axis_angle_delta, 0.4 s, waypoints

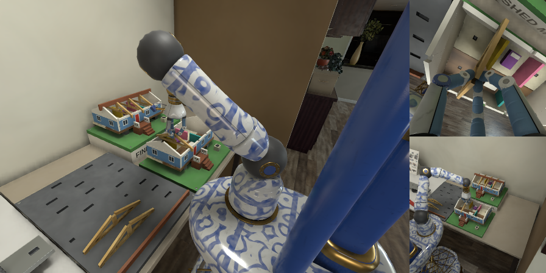R 463 -157 137, 2 5 -100, 0 -100 -5, 4, tips 0 -14 146, 6 4 146, -7 4 145. Base. Camera 27 415 558, 38 -77 -51, -88 -48 7

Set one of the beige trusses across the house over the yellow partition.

position: 0.0 0.0 0.0; gripper: 0.3; thumb: 0.0 -0.1 0.0; index: 0.1 0.0 0.0; middle: -0.1 0.0 0.1
base: 0.0 0.0 0.0
